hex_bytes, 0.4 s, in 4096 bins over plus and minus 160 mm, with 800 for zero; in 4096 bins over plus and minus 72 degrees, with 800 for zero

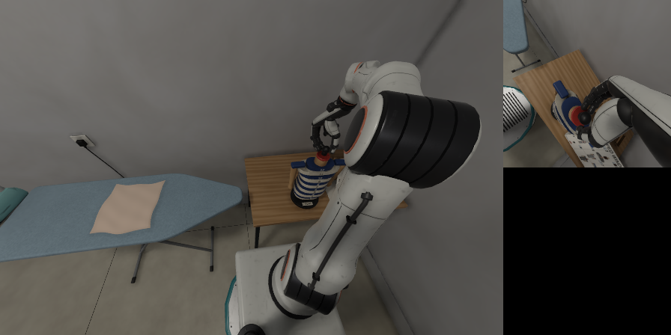R 325 504 537, 24 90 -37, -41 44 80, 40, tips 22 35 176, 34 97 178, 9 97 178, -14 57 94, -31 56 84. Base. Camera 921, 0 76 64, 100 0 0

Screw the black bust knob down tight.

80E7E08157DB60F3FBB3E800800800800800800800800800800800800800800800800800800
